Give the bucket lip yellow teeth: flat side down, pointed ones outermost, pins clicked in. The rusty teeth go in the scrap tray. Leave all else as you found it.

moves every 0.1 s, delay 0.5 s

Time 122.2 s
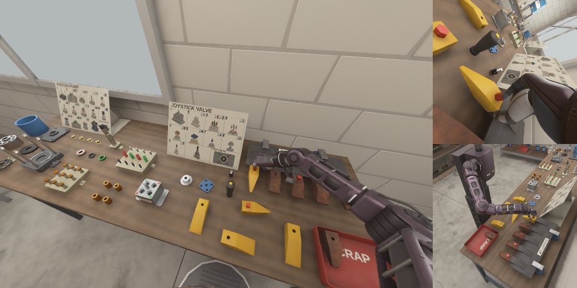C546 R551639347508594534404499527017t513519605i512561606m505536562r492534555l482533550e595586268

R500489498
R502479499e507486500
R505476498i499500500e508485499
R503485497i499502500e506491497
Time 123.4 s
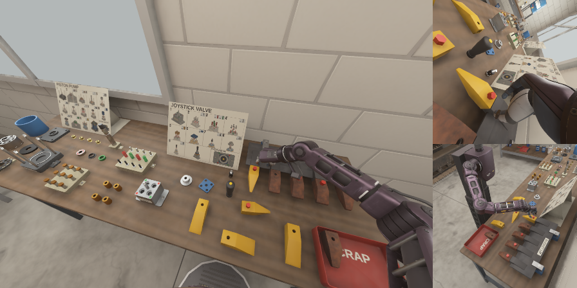C546 R552631346509594533404500527016t513520605i513559606m505537562r492534555l482533550e598581267

Rt500481497i503515497m501546521
Ri505507498m502528505
Rm501514500
hold
Rm500503500
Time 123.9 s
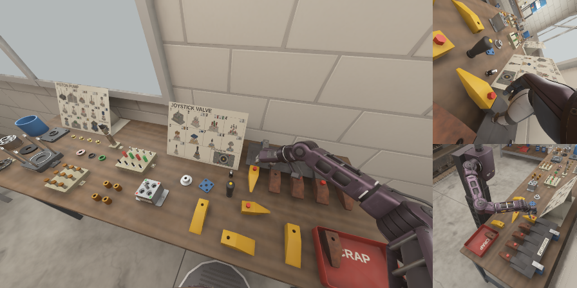C546 R552631346509594533404500527037t513508606i514574607m504542584r492534555l482533550e597581268

hold
R504501496t500510502i500488501m500488500
R514504489
R525508482t500508501i500490500m500489500
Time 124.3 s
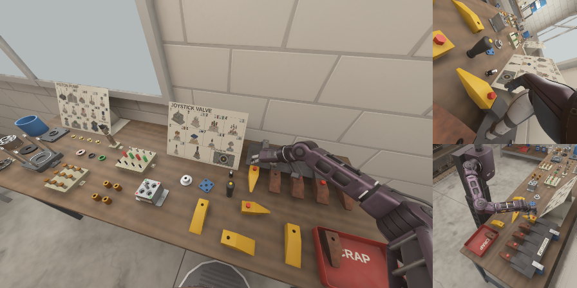C546 R552631346509594533404500527081t512490603i519588605m505587605r492534555l482533550e597581268

R533512476t500504500i500498499
R529519479t500503500i500499500m500497500
R517528487t500503500
R507530494t500504500i500496500m500495500
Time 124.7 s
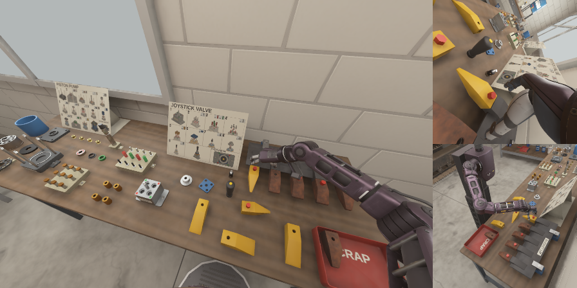C546 R553631345509594533404500527081t513491604i520585606m505586606r492534555l482533550e598581267

R501525498
R499516499t500503500i500496500m500495500
R499507499t500504500i500496500m500495500
Ri500496500m500495500
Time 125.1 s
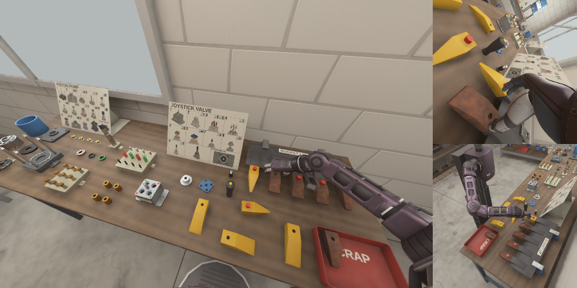C546 R565637337509594533404500527063t513500605i520575605m505576606r492534555l482533550e603582257

Rt500504500i500495500m500495500
Rt500504500i500495500m500499500
Rt500504500i500498500
Rt500504500i500501500
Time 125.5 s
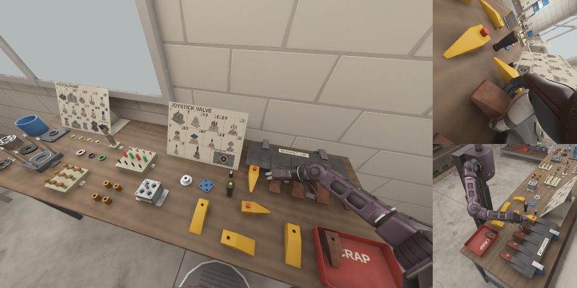C546 R567648335509594533404500527053t513505605i520571606m505570606r492534555l482533550e602587256

Rt500504500i500501500
Rt500504500
Rt500505500
Rt500508499i499495500m500495499
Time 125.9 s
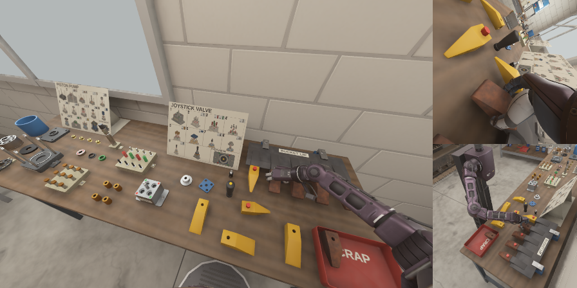C546 R567648335509594533404500527045t513509605i520566606m505567606r492534555l482533550e602587256

Rt502524494i499486498m500486496r500500498l500500499
Rt504538485i498478495m500479493l501500498
Rt505541482i498477494m499478492r500500497
Rt505542481i498475493m499476491l501500498
Rr500500498l500500498
Rr500500498l500500498
R498499498r500500498l500500498
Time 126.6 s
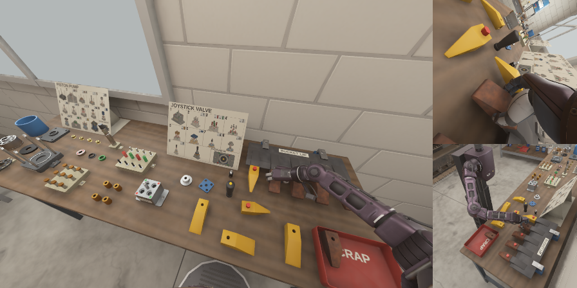C546 R568648335509594533404500527039t513515605i520566606m505566605r492534554l482533549e602587256

R497499494
R495499487r500500498l500501498
R493498479e510494486
R492497476499500501500e510493486
R493496480497500501500i497477494r499501498l500501499
R494493486494499502500
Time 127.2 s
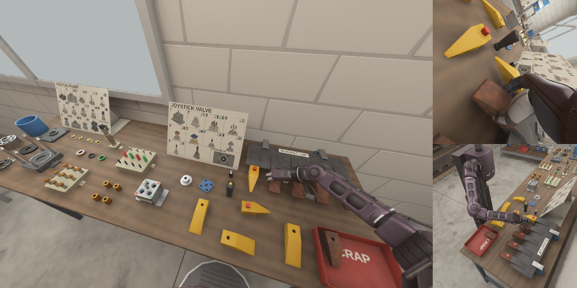C546 R567648334509594533404500527038t512515605i521566605m505566605r492534550l482533545e602587255

R496491491491499503500
R496489491490500503500
R496484489493501502500
R497474490496500501500m500478492r500501499l500501500
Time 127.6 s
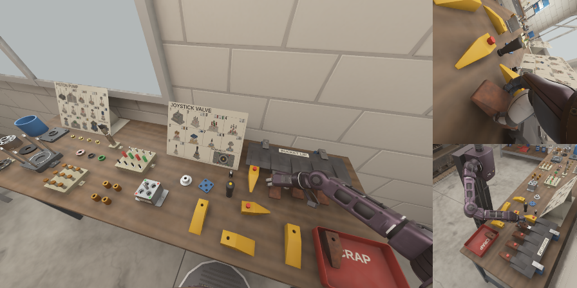C546 R565648327509594532404500527038t512515605i521565605m505565605r492534549l482534544e605585250

R498462494
R503458497501497499500
R511466496505492499500
R516479494506489499500
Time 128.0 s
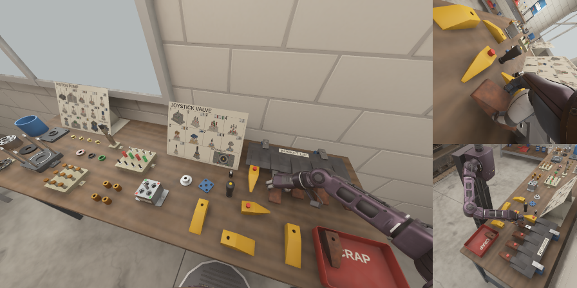C546 R564646322505598520404500527038t514515605i519565606m505565605r491535547l482535543e605584250

R516491494506490499500
R511498496505493499500
R504499498
Rt502543481r500501500
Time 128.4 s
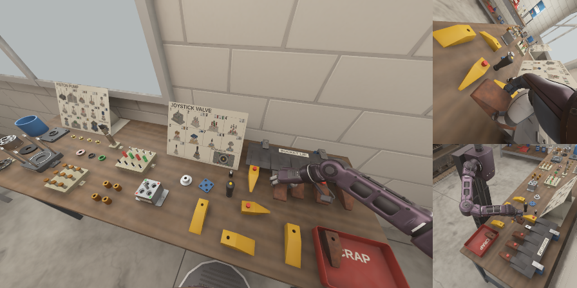C546 R565632320505598519403500523038t514515605i519565606m506565605r491536547l482535543e609578249

hold
hold
R498497498500499500500 B499497497
B495488488
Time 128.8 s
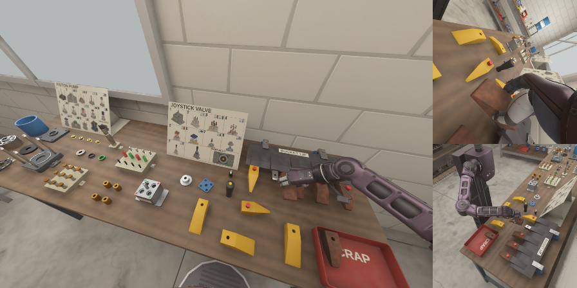C546 R571630319503596528401500511038t514515605i519565606m506565605r491536547l482535543e610576244

R500496498 B490476475
B486465462
B482457453
R502498497 B480452449
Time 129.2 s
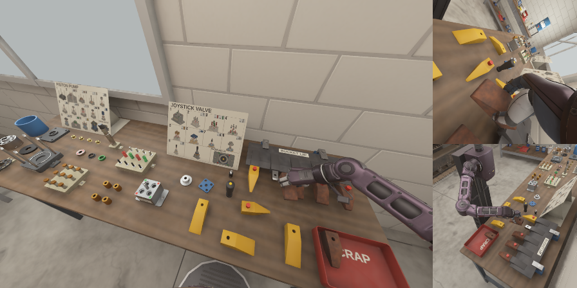C546 R571630319503596528401500510038t513515605i520565606m506565605r491536547l482535543e611576244

B480452449
B481455452
B484462459
B488472469
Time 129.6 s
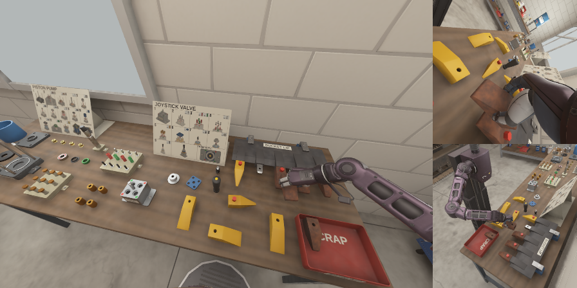C546 R572629318503596527400500510038t513515605i520565606m506565605r491536547l482535543e609576247

B493483481
hold
hold
R497497501
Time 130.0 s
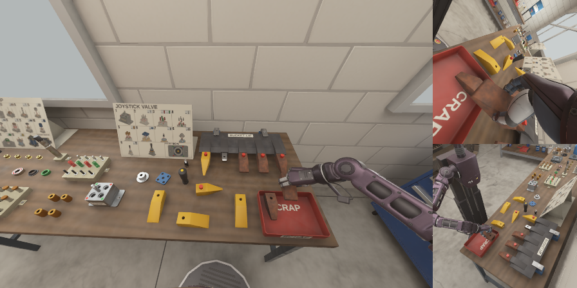C546 R571630319502596528400500510038t513515605i520565606m506565605r491536547l482535543e607576248

hold
hold
hold
hold
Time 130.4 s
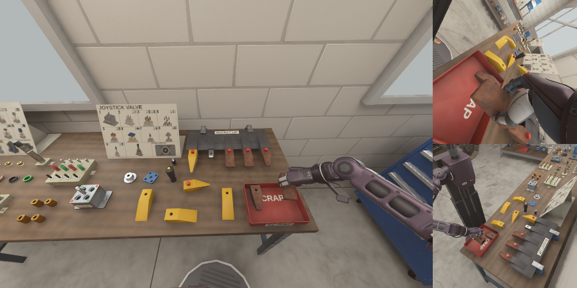C546 R570630320502596528400500510038t513515605i520565606m506565605r491536547l482535543e609576246

hold
hold
hold
R502503497501498500500
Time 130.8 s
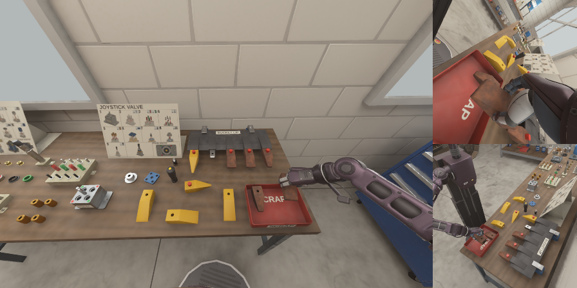C546 R571630319502596528400500510038t513515605i520565606m506565605r491536547l482535543e610576245

R506511496501497500500
R509518496502495500500
R510522497502494500500
R509519497502495500500
